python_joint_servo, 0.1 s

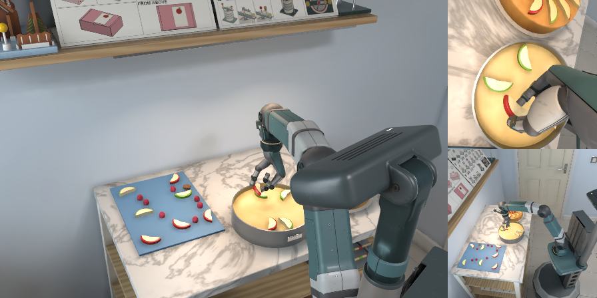R joints 35 25 78 84 101, 505 -276 110, 36 47 -81, -63 -51 -58, 11, tips 15 28 124, 16 63 125, 6 43 69. Torso joints 470. Base. Camera -200 635 894, 59 -63 -50, -72 -69 1
arm.servo_j([0.613, 0.429, 1.363, 1.467, 1.760])
arm.gripper.move(0.011)
arm.move_thumb(0.015, 0.028, 0.124)
arm.move_index(0.016, 0.063, 0.125)
arm.move_middle(0.006, 0.043, 0.069)
torso.move(0.470)
base.move(0.000, 0.000, 0.000)

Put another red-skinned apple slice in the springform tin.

arm.servo_j([0.669, 0.481, 1.291, 1.618, 2.041])
arm.gripper.move(0.000)
arm.move_thumb(0.015, 0.032, 0.124)
arm.move_index(0.015, 0.060, 0.125)
